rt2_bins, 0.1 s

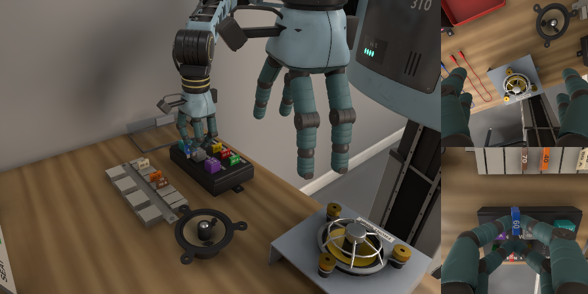R 436 -171 953, 1 0 -100, 41 -91 0, 1, tips 19 -7 129, 19 10 131, -19 4 130, -19 -5 130. L 377 165 1156, 0 0 -100, 0 -100 0, 112, tips 19 66 131, 19 -66 131, -19 -66 131, -19 66 131. Base. Camera 536 452 1328, -21 -83 -52, -97 24 1

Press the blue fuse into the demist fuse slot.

0 119 114 127 128 128 128 255 128 128 128 128 128 128 128 128 128 128 128 128 128 128 128 128 128 128 0 128 128 128 128 128 128 128 128 128 128 128 128 128 128 128
